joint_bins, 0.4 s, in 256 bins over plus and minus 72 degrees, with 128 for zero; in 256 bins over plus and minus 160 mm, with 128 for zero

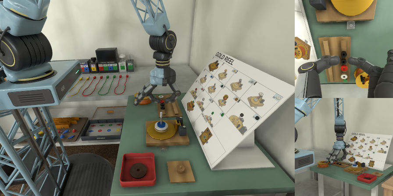R joints 28 35 31 125 -38 29 -136, 582 -14 49, 1 0 -100, -98 18 -1, 20, tips 0 -23 158, 30 124 157, 0 21 160, -30 125 157. Torso joints 485. Camera 444 -643 420, 9 88 -47, 99 -12 -4

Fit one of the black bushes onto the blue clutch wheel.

125 131 125 128 125 125 131 33 128 128 128 128 128 128 128 128 128 128 128 128 128
